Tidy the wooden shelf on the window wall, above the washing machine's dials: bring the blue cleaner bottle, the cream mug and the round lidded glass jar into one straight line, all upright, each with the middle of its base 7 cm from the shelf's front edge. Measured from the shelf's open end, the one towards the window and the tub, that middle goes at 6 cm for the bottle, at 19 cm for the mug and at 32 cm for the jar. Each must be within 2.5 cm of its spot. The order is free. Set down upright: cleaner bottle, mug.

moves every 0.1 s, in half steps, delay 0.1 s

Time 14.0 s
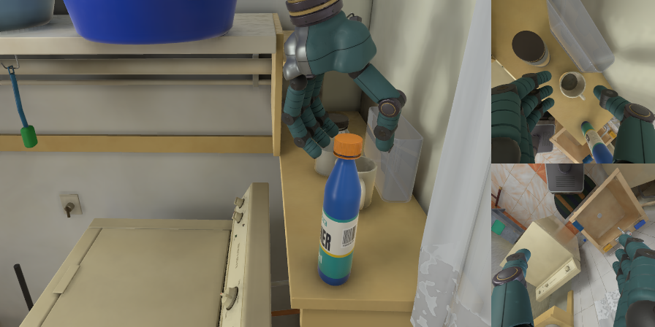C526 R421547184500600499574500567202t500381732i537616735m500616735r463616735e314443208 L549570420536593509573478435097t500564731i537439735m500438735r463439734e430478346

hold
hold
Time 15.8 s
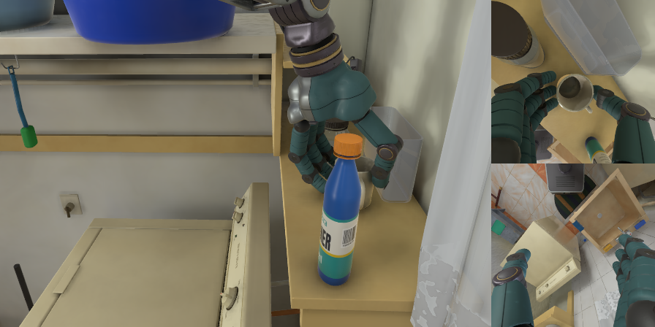C526 R421547184500600499574500567202t500381732i537616735m500616735r463616735e314443208 L552589420536593510573478435077t500554732i537453735m500448735r463453735e434484346

Lt500488497i500503498m500507498r500502499
L501500498t500478494i500507497m500513497r500506498
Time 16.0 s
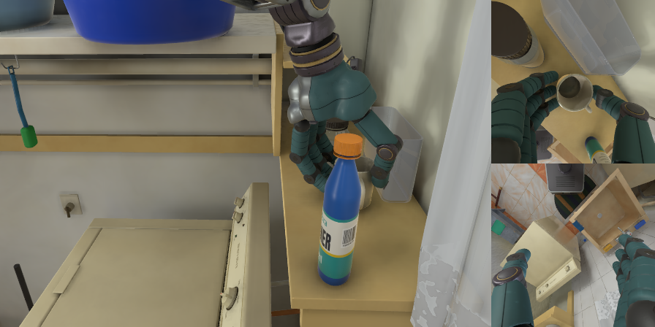C526 R421547184500600499574500567202t500381732i537616735m500616735r463616735e314443208 L552589419536593510573478435077t500553732i537453734m500447735r463453734e434484346

Lt500476494i500509498m500516497r500509498
Lt500475494i500510498m500522496r500511498
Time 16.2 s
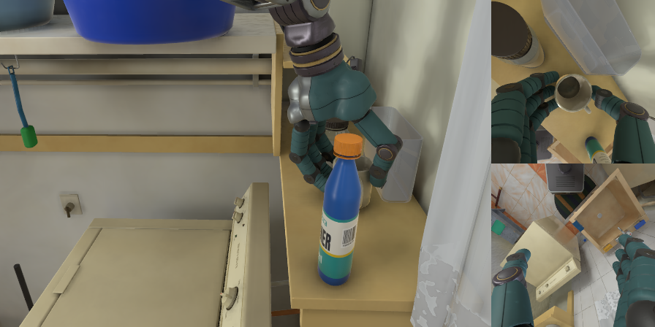C526 R421547184500600499574500567202t500381732i537616735m500616735r463616735e314443208 L552589420536593510573478435075t500548730i537459733m500445735r463458733e434484346

Li500508499m500527495r500510498
Lt500477494i500508499
Li500507499
L501498498t500476494
